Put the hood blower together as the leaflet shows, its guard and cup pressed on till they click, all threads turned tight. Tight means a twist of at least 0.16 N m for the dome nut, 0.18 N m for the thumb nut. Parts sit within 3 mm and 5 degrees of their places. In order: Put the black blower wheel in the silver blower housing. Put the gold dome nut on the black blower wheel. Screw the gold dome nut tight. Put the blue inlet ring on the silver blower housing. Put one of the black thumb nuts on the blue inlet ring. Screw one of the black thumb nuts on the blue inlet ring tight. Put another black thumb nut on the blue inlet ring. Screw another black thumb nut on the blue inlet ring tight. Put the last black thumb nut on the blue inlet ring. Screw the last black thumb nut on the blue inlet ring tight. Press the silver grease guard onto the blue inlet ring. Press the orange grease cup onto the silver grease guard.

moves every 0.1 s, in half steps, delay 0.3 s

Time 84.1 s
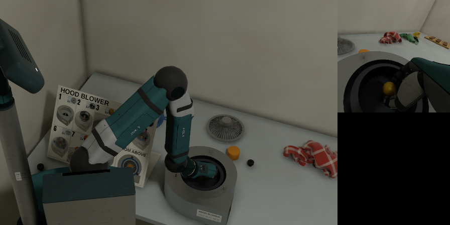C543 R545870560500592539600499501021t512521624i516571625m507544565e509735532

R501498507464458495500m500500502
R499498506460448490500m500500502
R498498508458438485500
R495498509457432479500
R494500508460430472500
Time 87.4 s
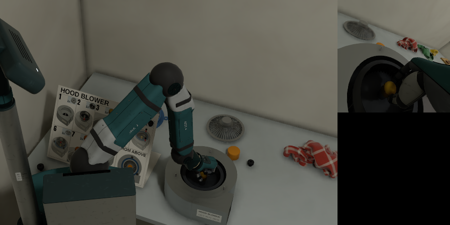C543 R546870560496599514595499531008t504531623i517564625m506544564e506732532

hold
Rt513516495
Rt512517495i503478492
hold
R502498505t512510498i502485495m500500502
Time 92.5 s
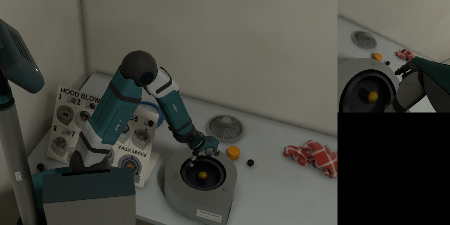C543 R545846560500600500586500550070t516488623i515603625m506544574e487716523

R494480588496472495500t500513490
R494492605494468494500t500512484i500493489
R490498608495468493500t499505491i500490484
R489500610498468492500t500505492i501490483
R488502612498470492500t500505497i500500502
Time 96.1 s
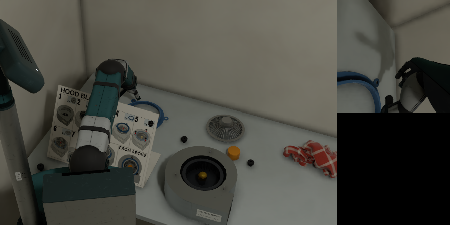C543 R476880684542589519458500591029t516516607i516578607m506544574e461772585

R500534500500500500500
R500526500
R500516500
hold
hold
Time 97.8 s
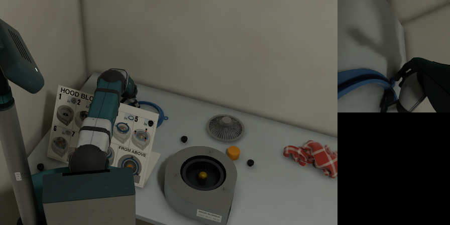C543 R476893684542589518459501591021t517521606i517570607m506544574e461783586

Ri501494499m500500498
Rt500505499i501493499m500500498
Ri501492498m500500498
hold
Rt500507498i501492497m500500498
R503498499
R504474497t501508497i502491496m500500498
R511448497500502500500i502490496
R542440484500506500500t500509497m500501498
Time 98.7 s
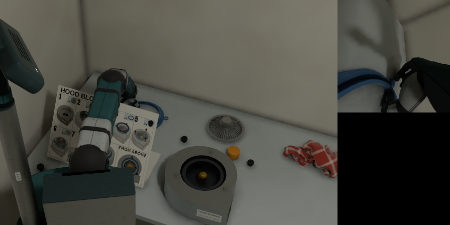C543 R476892684542589518459501591019t516522607i517570608m506544568e461783586

R572446470498510499500i502489496m500501498
R587452464498512499500t499510496m500501498
R594454464498514499500t499511496i502488495
R595456462498514499500t499512496m500500499
R597456463498514499500i502487495
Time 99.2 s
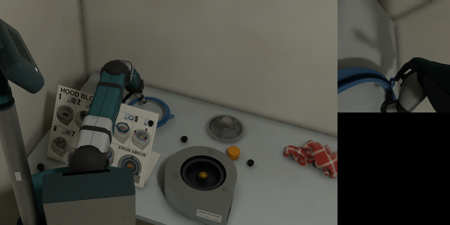C543 R486880680543589516464501593020t518522607i517570607m506545565e465771584

R597456463498514499500t499513495m500500499
R596456460498516499500
R595456457501516498500
R592458454499514497500
R589458448498514499500
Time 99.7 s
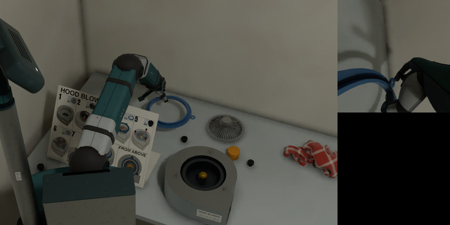C543 R511868670546588510477501597020t517522607i517570608m506545563e475760578

R584460440498514499500
R579464428498514499500
R572466420498514499500
R560470412498514499500
R550476406498514499500
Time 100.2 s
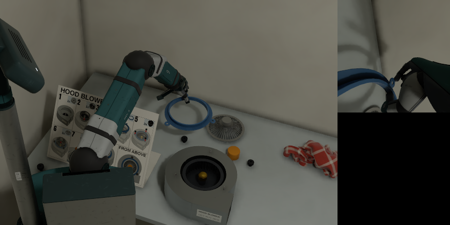C543 R534857655548588504491501600020t517522607i517570608m506545563e485750569

R542480400498514499500
R533484395498512499500
R523490392498512499500
R517492391498512499500
R512494391498512499500
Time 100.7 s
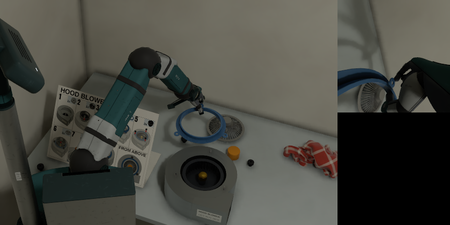C543 R547850630549587497505500600020t517522607i517570608m506545563e489738557

R509496389498514499500
R510496388497514501500
R509498389496516500500
R510504392498516499500
R508512400498516499500
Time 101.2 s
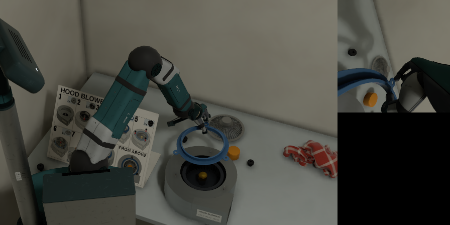C543 R550849601549586491517500598020t517522607i517570608m506545563e490727544

R508522425497512501500
R506530454497506501500
R506520476
R504508488497500501500
hold
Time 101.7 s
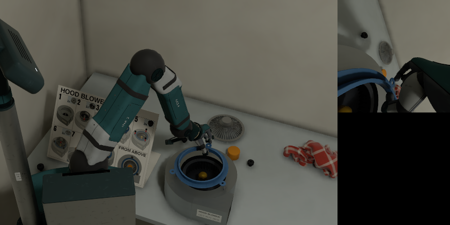C543 R551852577548586485530500595020t517522607i517570608m506545563e492723535

hold
hold
hold
hold
R502498496497500501500
hold
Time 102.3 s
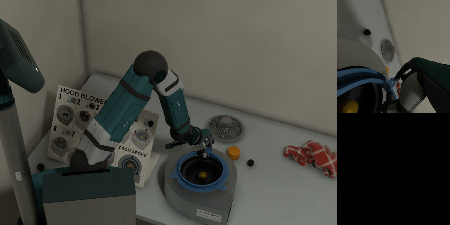C543 R551854575548586483531501595020t517522607i517570608m506545563e494725535

hold
R500498500
hold
R503504506499500502500
R509510521500500504500
R513516532498500508500
R512518533498500508500
R508518527497500505500
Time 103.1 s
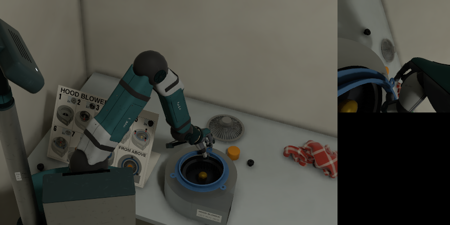C543 R552854576548586483530502595020t517522607i517570608m506545563e495725536

R505518516498500504500
R502514508499500502500i503486494
hold
hold
hold
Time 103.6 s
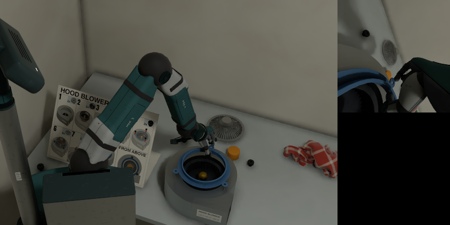C543 R554860583543589483530504595020t517522607i517570608m506545563e498730540

hold
R501502498499502502500
R500504496501504503500
R500506496
R499508497
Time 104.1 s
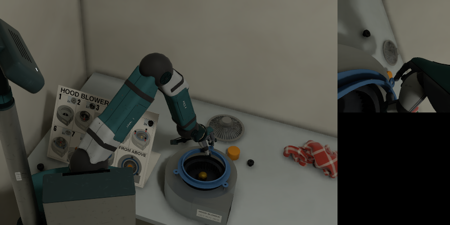C543 R554861584543589483530504595020t517522607i518570608m506545563e498731541

R501510498
R501508498
R501504498
hold
hold
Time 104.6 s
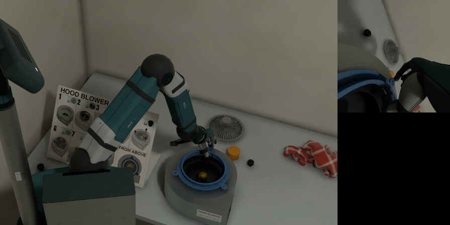C543 R554863584542589483532503595020t517522607i518570608m506545563e499732542

R501506498
R501512498500500500500t500509497i501489496
R501508498t500503499i500496499
Rt500499500i500501500
Rt499497500i500503500
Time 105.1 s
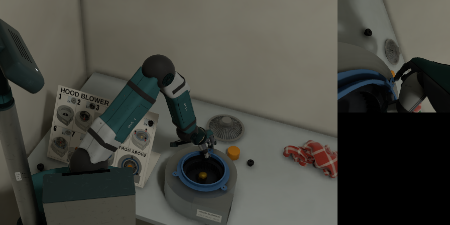C543 R554865584542589483532503595020t517522607i518570608m506545563e500733542

Rt499495500i500505500
Rt498492501i499509500m500499505
Rt500495500i499507500m500498507
Rt500498500i499504500m500498508
Rm500500506
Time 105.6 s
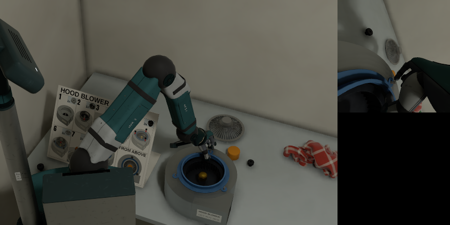C543 R554865583542589483532503595026t516518607i517574608m506545563e500734543

Rm500501504
R500502500
hold
R500496500m500500501
R501474498
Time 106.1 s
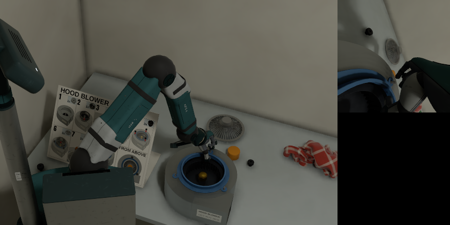C543 R554865583542589483532503595031t516515608i516579608m506544573e500734543

R500454496502504501500
R498452487505512507500
R499458481510520512500
R499470477512526515500
R501478473514530516500
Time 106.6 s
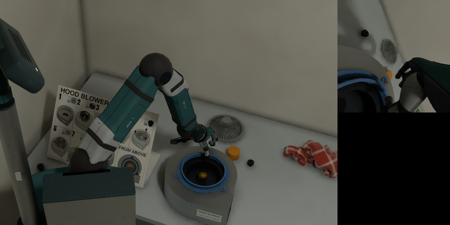C543 R554859583541590483534502594031t516515608i516579608m506544574e498730540

R500482470514530516500
R500484470512530515500
R500486470512530515500
R500486470513530514500
R500486470513530514500
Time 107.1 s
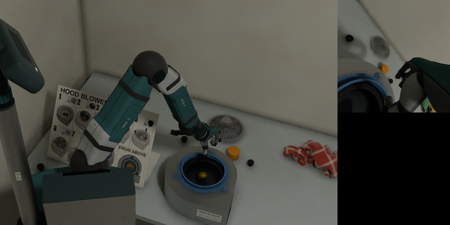C543 R553852576523596486557498582031t516515608i516579608m506544574e494723533

R500486470513530514500
R499486472513530514500
R498488474511526513500
R499492481507518508500
R502494488504512505500
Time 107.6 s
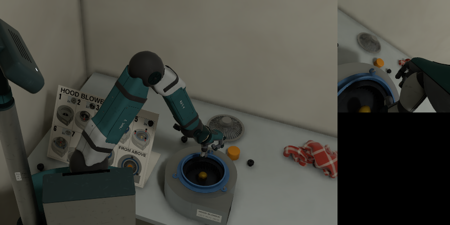C543 R552848569506600495579498562031t516515608i516579608m506544574e491720528

hold
hold
R498500499500500500500
hold
R500500500
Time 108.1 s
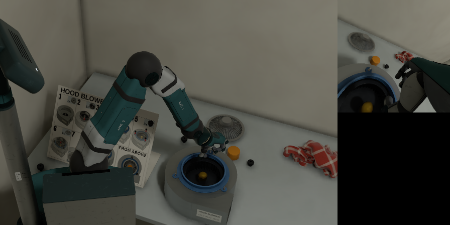C543 R552846565500600500586500551031t516515608i516579608m506544574e490718525

Rt500499504i499503506
Rt502492512i498511514
Rt500482515i499520515
Rt499476511i501521509
Rt499482504
Rt500490500i501506500
